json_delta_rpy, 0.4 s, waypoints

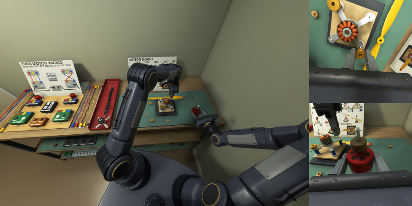R 504 -100 132, 78 57 -26, 59 -81 0, 57. L 595 93 123, 0 0 -100, 80 59 0, 23. Base. Head 20 52. Camera 45 25 716, 58 21 -79, 35 -94 0

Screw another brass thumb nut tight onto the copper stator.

{"right": {"position": {"x": -0.1, "y": -0.2, "z": 0.6}, "rotation": {"roll": 0.0, "pitch": -0.1, "yaw": 0.0}, "grip": 0.43}, "left": {"position": {"x": -0.3, "y": 0.1, "z": -21.5}, "rotation": {"roll": 0.0, "pitch": -0.1, "yaw": 0.0}, "grip": 0.00}, "head": {"pan": -0.1, "tilt": 0.0}}
